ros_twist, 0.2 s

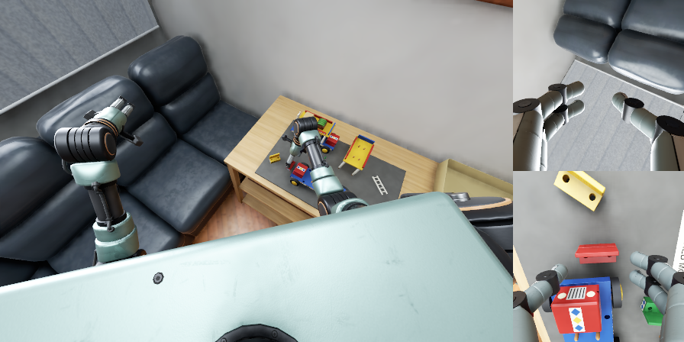R 509 -281 838, 0 0 -100, 68 -73 0, 69, tips 0 -44 146, 12 43 147, -12 43 147. L 592 313 1182, 89 17 -43, -37 82 -44, 31, tips 0 24 145, 12 -24 147, -12 -23 146. Base. Camera 116 -13 1563, 45 -10 -89, -21 -98 0

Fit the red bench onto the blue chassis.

right_twist: {linear: {x: 0.001, y: 0.001, z: -0.055}, angular: {x: 0.00, y: 0.00, z: 0.00}}
right_gripper: {position: 0.070}
right_thumb: {thumb_x: 0.000, thumb_y: 0.000, thumb_z: 0.000}
right_index: {index_x: 0.000, index_y: 0.000, index_z: 0.000}
right_middle: {middle_x: 0.000, middle_y: 0.000, middle_z: 0.000}
left_twist: {linear: {x: 0.000, y: 0.000, z: 0.000}, angular: {x: 0.00, y: 0.00, z: 0.00}}
left_gripper: {position: 0.030}
left_thumb: {thumb_x: 0.000, thumb_y: 0.000, thumb_z: 0.000}
left_index: {index_x: 0.000, index_y: 0.000, index_z: 0.000}
left_middle: {middle_x: 0.000, middle_y: 0.000, middle_z: 0.000}
cmd_vel: {linear: {x: 0.000, y: 0.000}, angular: {z: 0.00}}
